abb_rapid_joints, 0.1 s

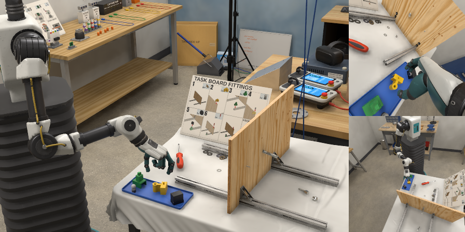R joints -10 21 107 -2 -67 40, 392 -376 854, 0 0 -100, 87 -50 0, 66, tips 15 7 124, 24 87 126, 6 87 125, -10 41 66, -22 39 60. Torso joints 438. Base. Camera -103 -1890 1853, 32 84 -44, 93 -37 -3
MoveAbsJ [-9.8,20.9,107.4,-2.1,-66.9,39.7], vmax, fine, tool0;
g_MoveTo 65.6;
Set_thumb [15.1,6.5,124.4];
Set_index [23.7,87.1,125.6];
Set_middle [6.2,87.2,125.5];
Set_ring [-9.9,40.5,66.3];
Set_little [-21.5,38.8,59.7];
Set_torso [437.8];
Set_base [0.0,0.0,0.0];

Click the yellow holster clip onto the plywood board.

MoveAbsJ [-9.8,20.4,106.2,-2.6,-65.6,39.6], vmax, fine, tool0;
g_MoveTo 65.8;
Set_thumb [15.3,6.6,124.4];
Set_index [23.7,87.3,125.6];
Set_ring [-10.0,40.8,66.4];
Set_little [-21.3,38.8,59.8];
Set_base [-0.1,-0.1,0.0];
